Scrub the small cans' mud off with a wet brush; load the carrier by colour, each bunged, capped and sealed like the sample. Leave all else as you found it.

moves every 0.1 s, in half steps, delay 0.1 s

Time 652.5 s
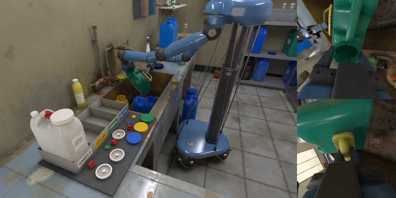C532 R497668634464559428519580557024e593627647 L458643604519579558423549458076e525590549

R521488591
R515492575
R508496540
R502496511
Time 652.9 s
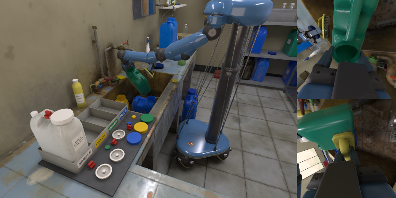C532 R501666652464559428519580556024e592625654 L458643604519580558423548458076e525590549

hold
hold
hold
hold
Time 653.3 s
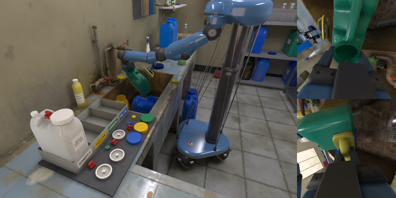C532 R501666652464560428519580557024e592625655 L459642603519580558423548458076e525590549

L506500502504510505500
L512502504507522515500
L521504505511540525500
L528506505514556535500
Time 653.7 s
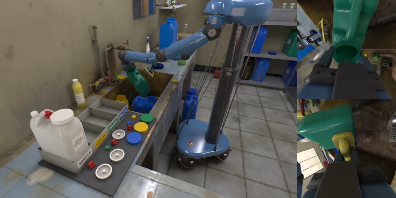C532 R501666652464559428519580557024e592625655 L460643604519579558415542469076e526592549

L533510506515564541500
L534514507514566542500
L536518504514568542500
L538520502510570541500
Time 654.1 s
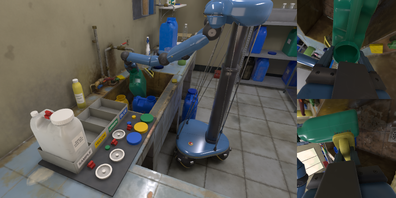C532 R501666652464559428519580557024e592625655 L467647606521580556403512519076e531599550

L540526499504572542500
L544532497501572543500
L548538495496572539500
L546542494492572539500
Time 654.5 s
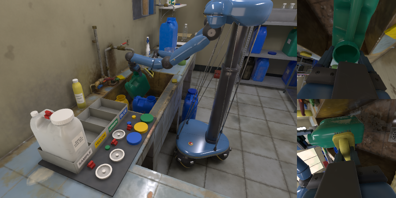C532 R501666652464559428519580557024e592625655 L476654605522586546428482567076e537606552

L547548492488574538500
L548552488483574537500
L549556486479574532500
L547560487477574528500
